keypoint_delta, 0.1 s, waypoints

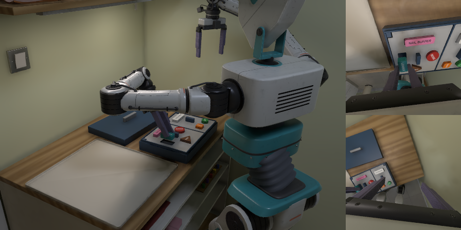R 189 377 1526, 0 100 0, 86 0 52, 128. L -7 624 1161, 44 87 -22, 44 0 90, 29. Base. Camera 1523, 1 42 91, 100 -2 0

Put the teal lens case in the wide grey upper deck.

R500499499 L500504501497499493500500505 B500500500
